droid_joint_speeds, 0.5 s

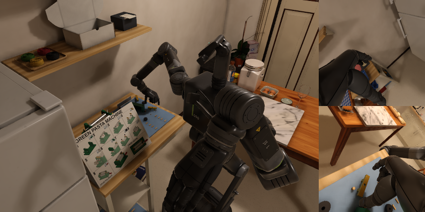R joints 74 123 -122 92 108 -81 -171, -70 -586 73, 0 0 -100, -64 77 0, 57, tips 15 -2 125, 15 96 126, 6 44 74, -10 40 66, -21 39 60. L joints 113 36 -48 63 63 -113 17, 513 322 622, 0 0 -100, -100 0 0, 96, tips 15 12 123, 21 -106 124, 4 -106 125, -13 -107 122, -28 -104 102. Torso joints 363. Base. Camera 746 514 1090, -50 -62 -61, -77 63 -2

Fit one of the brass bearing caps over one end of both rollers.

[0.06, -0.08, -0.14, -0.05, 0.02, 0.09, 0.00, 0.40, 0.000, 0.000, 0.000, 0.000, 0.000, 0.000, 0.000, 0.000, 0.000, 0.000, 0.000, 0.000, 0.000, 0.000, 0.000, 0.00, 0.00, 0.00, 0.00, 0.00, 0.00, 0.00, 0.00, 0.000, 0.000, 0.000, 0.000, 0.000, 0.000, 0.000, 0.000, 0.000, 0.000, 0.000, 0.000, 0.000, 0.000, 0.000, 0.000, 0.000, 0.000, 0.000]
